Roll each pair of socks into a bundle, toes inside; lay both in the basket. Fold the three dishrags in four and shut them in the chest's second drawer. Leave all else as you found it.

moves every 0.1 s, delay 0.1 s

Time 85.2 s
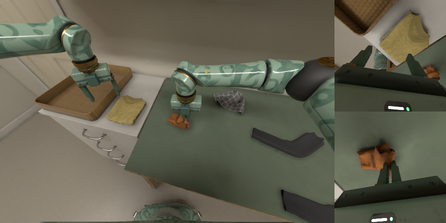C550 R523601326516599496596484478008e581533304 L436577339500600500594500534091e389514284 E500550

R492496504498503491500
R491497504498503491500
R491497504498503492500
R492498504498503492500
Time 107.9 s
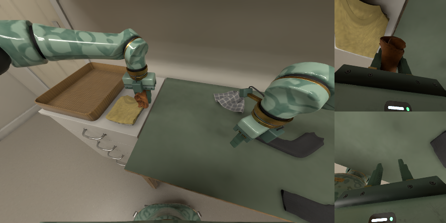C550 R561585292499600499591501542042e629526267 L474584340500600500600500492035e414516300 E500550

L459498509500490501500
L459498509500490500500
L458498508500490500500
L458498508500489501500
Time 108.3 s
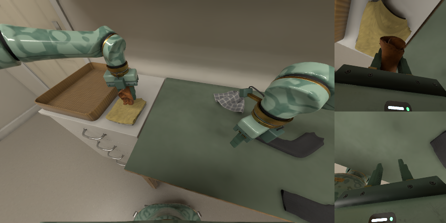C550 R561585292499600499591501542042e628526267 L457584344500600500600500507035e403516295 E500550

L458498509500489501500
L459498509500490500500
L459497509500490500500
L459497509500490501500
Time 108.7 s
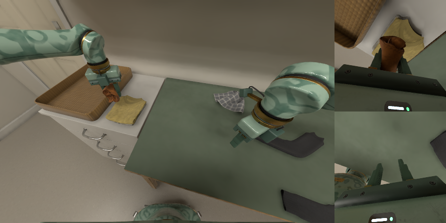C550 R561585292499600499591501542042e628526267 L439583348500600500598500522035e395517290 E500550

L459498509500490501500
L462501509500491500500
L465503509500493500500
L467504509501494501500
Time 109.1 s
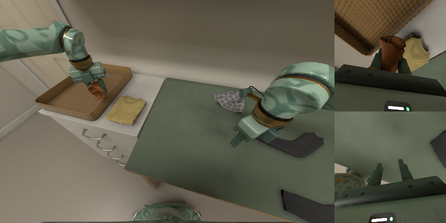C550 R561585292499600499591501542042e628526267 L422582352500600500594500535035e391518287 E500550

L468504510501494501500
L468504510500494500500
L467504510500494500500
L467504509500494501500
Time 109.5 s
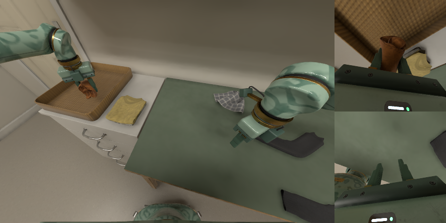C550 R561585292499600499591501542042e628526267 L408584356500600500590500543035e389520287 E500550

L469505509500495501500
L478508506501497500500
L487511503
L491513502
